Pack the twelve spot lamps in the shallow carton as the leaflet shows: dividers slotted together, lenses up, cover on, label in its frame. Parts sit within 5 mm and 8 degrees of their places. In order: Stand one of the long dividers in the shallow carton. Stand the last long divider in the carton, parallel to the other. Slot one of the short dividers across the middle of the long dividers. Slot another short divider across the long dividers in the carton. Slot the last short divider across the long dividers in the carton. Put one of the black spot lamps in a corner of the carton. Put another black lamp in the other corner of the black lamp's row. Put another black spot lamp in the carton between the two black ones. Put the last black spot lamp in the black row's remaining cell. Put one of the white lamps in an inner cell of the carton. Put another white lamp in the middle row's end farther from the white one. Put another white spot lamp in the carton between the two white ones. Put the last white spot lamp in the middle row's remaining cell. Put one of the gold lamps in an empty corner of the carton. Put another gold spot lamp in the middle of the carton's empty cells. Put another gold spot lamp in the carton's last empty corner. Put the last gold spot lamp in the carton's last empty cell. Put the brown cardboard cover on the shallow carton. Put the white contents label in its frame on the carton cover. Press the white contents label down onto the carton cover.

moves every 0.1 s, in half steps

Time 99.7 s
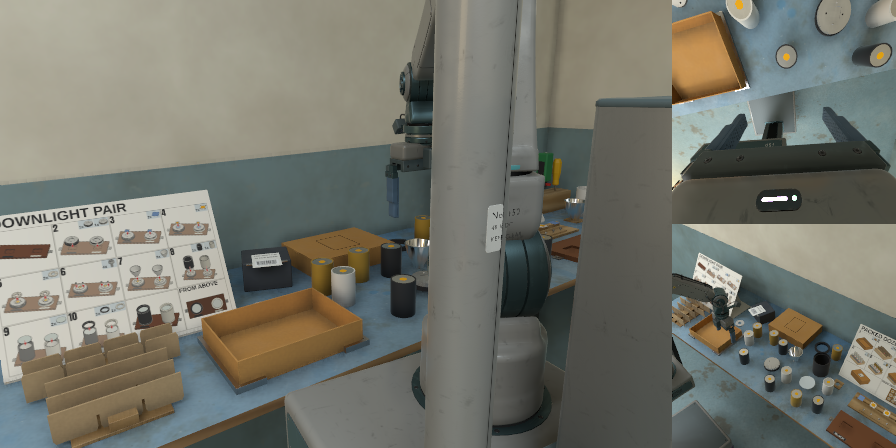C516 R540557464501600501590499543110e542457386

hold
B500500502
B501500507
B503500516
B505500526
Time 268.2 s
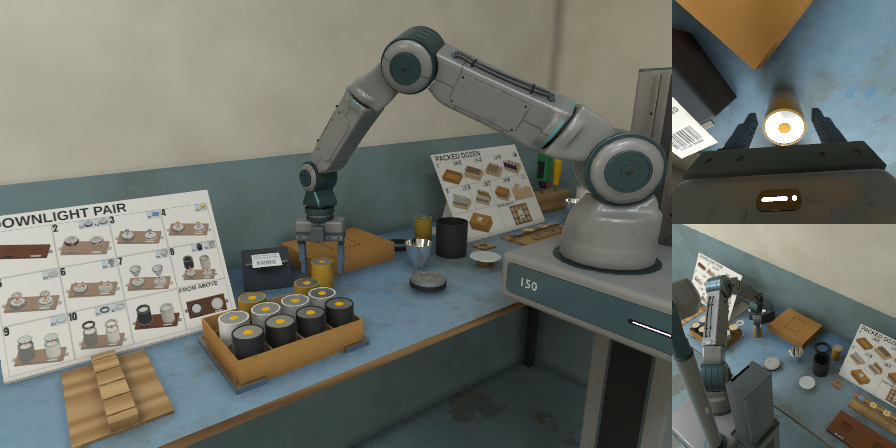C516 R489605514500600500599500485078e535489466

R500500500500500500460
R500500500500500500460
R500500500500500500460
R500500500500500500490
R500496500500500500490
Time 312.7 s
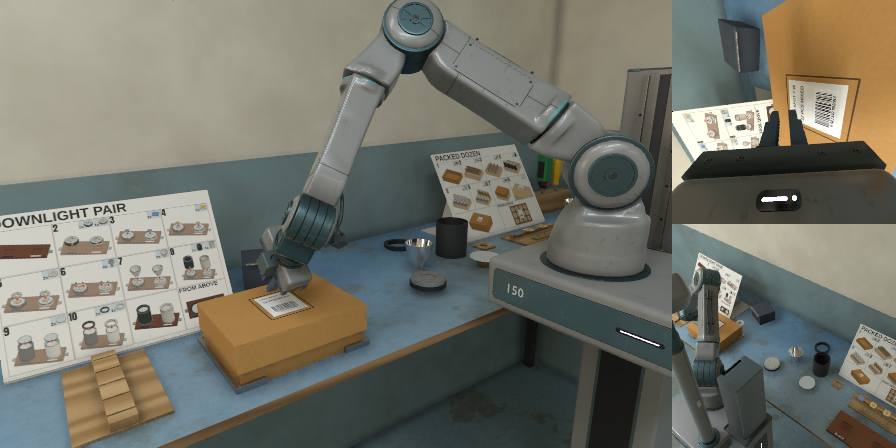C516 R463588459460567562537574444013e531481457

R480534523
R495526504
R513514481
R524506465
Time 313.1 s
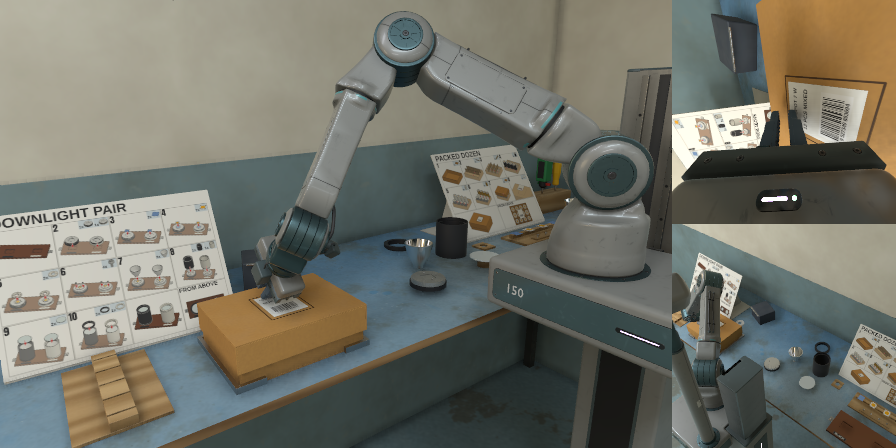C516 R462593461459567562537574444012e528485458

R534504451
R538504443
R538504443e497498478
R535504446e496500482
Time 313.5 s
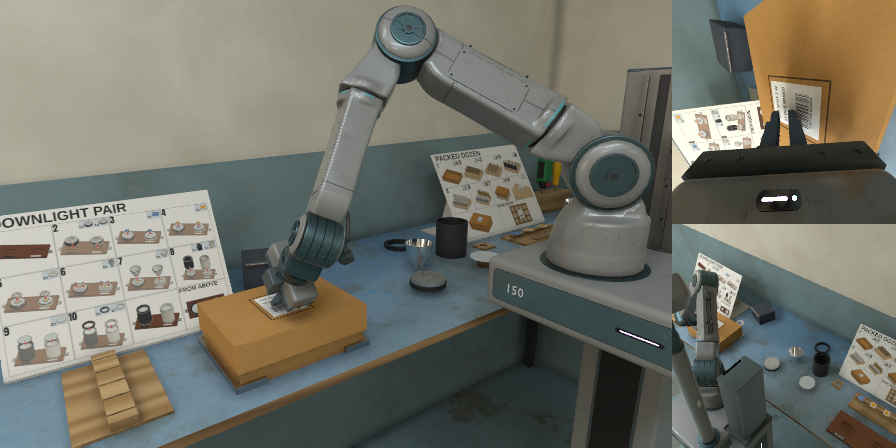C516 R468593452459566562536575445012e528484453

hold
R508504487
R498504501
R496500506
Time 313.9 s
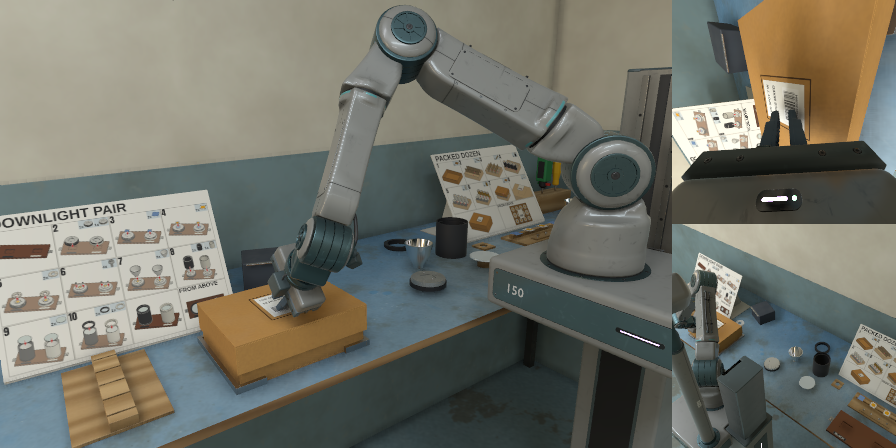C516 R470593448459567562537575444012e528484452

R498486501
R504472492
R514460479
R519460475
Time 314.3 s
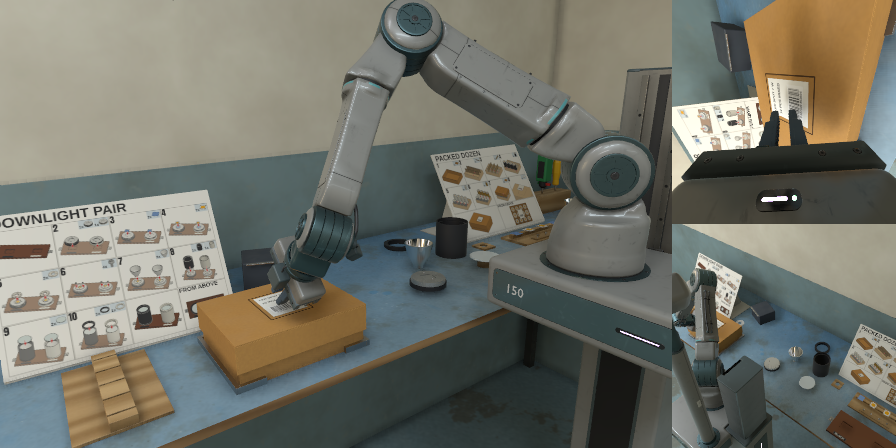C516 R471589447459567562537574444013e530480451

R513474483
hold
hold
R500500500
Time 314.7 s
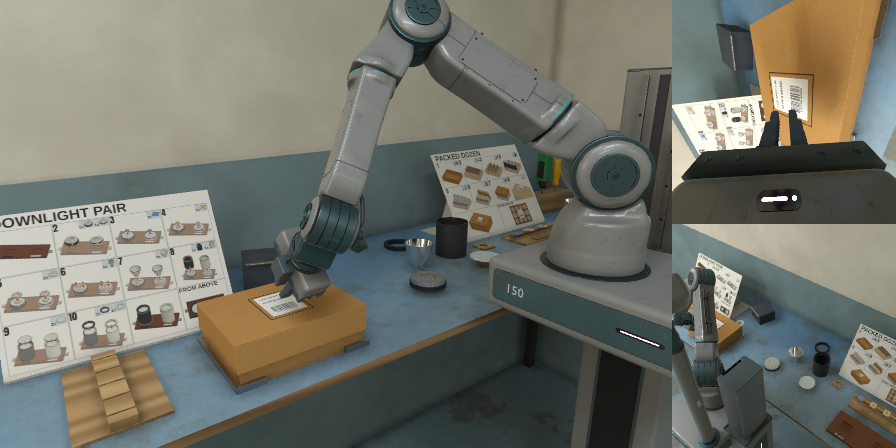C516 R472586445459567562537574444013e532478450

hold
R506492487500500500540
R518478471500500500540
R531462454501500502540
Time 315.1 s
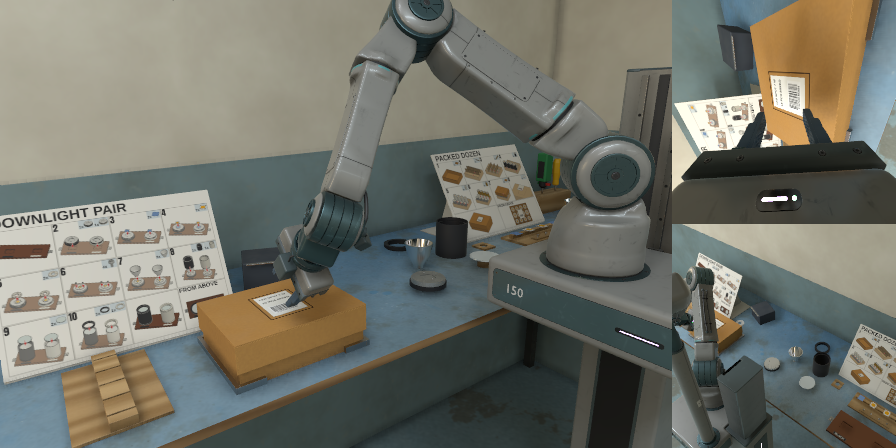C516 R475583441459567562537574444054e533476449

R540452443e521468474
R544448435e524466471
R545446433e525466469
R543444433e529466465
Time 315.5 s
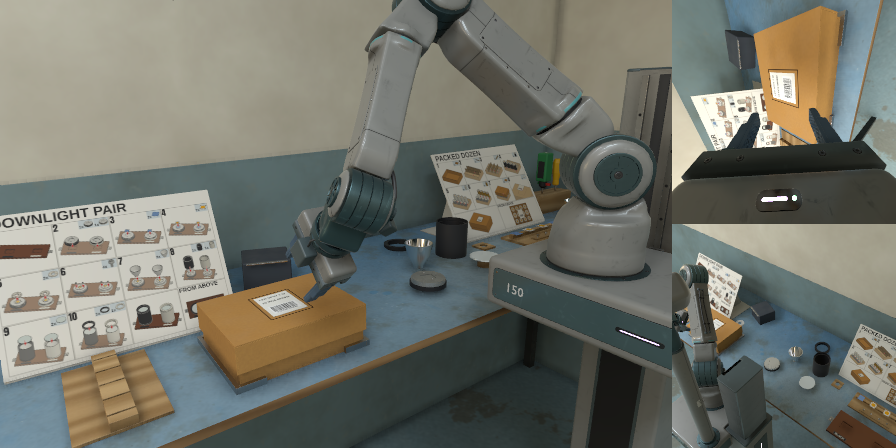C516 R483572428458567562537574444070e538469443

R543446433e529470465
R538454443e524476471
R532464456502502499500
R518476473
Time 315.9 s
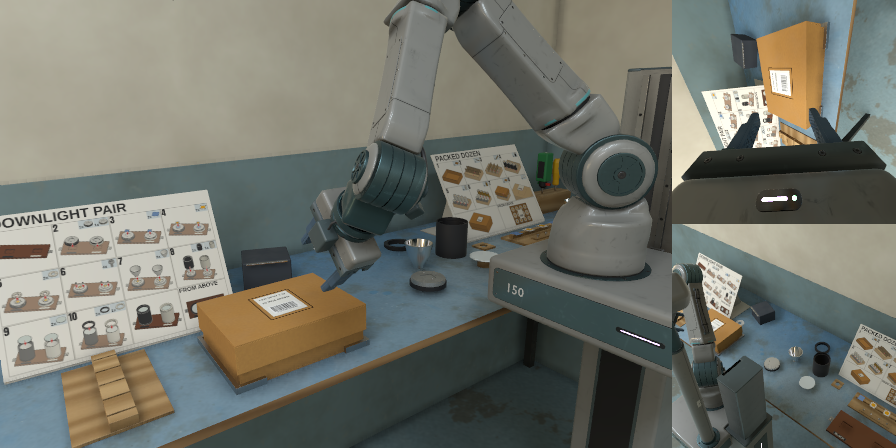C516 R491564417459567562536575444070e543464437

R508490487
hold
hold
hold
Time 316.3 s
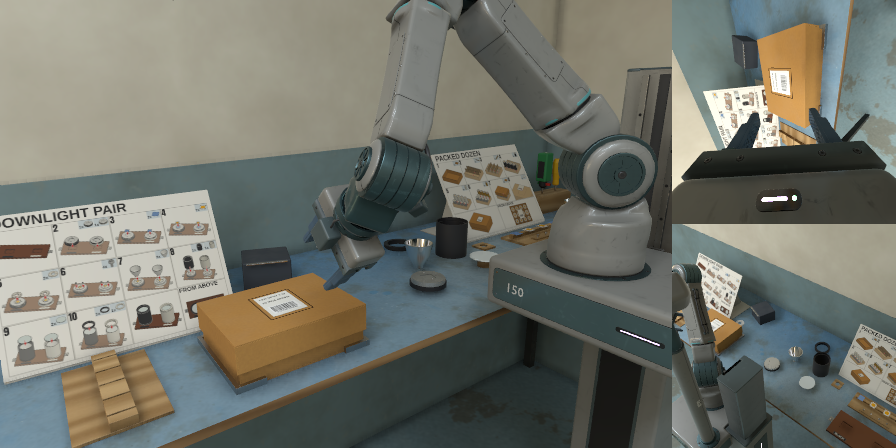C516 R491563417459566563536575444070e543463436

hold
hold
hold
hold
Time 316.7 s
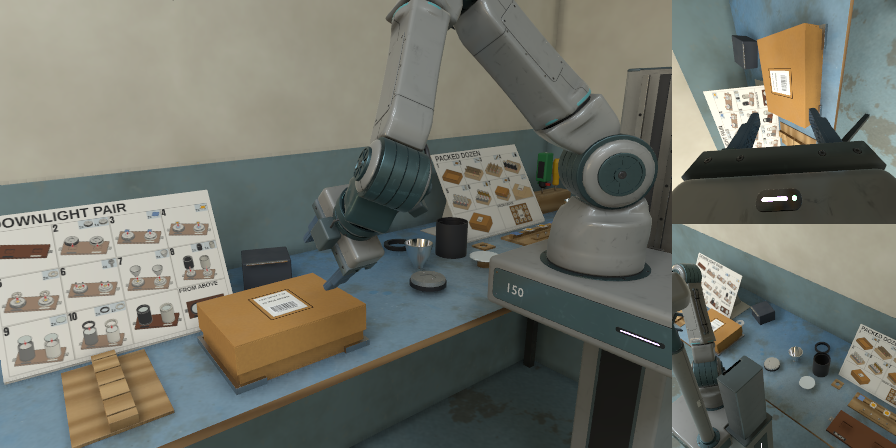C516 R491563417459566563536575444070e543463436

R501500502
hold
hold
hold
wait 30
done
